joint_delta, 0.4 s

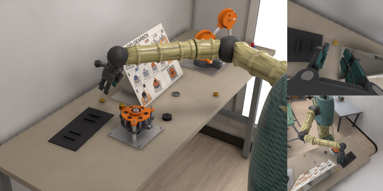R joints 85 32 94 85 54 87 51, 954 -154 986, 47 -24 -85, -2 -96 27, 45. Torso joints 660. Base. Camera -121 1034 1888, 51 -69 -51, -80 -60 1

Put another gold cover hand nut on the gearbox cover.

R430485489444269406790500 T501 B500500500
